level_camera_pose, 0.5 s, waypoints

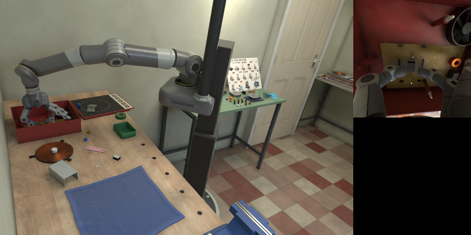R -591 702 1144, 8 100 5, 83 -10 55, 24, tips 0 -25 158, 30 125 157, 0 23 160, -30 125 157. Base. Camera 1615, 5 46 89, 99 -12 0
R352675536508600505583490555024t500500500i500500500m500500500r500500500 B500500500

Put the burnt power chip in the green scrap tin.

R352678536508600505583490555022t500503500m500498500
